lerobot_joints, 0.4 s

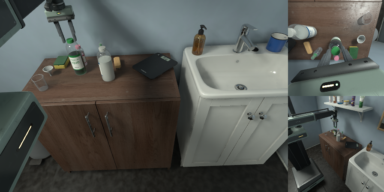R joints -92 238 0 -90 169, 24 759 201, 0 1 -100, -97 -23 0, 42. Torso joints 757. Camera 389 -64 587, -1 72 -69, 100 -2 -4
{"j1.pos": -92.0, "j2.pos": 238.2, "j3.pos": -0.1, "j4.pos": -89.7, "j5.pos": 168.9, "grip.pos": 38, "t1.pos": 757.1}

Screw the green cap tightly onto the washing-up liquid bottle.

{"j1.pos": -92.0, "j2.pos": 238.2, "j3.pos": 0.0, "j4.pos": -89.7, "j5.pos": 168.9, "grip.pos": 38, "t1.pos": 766.7}
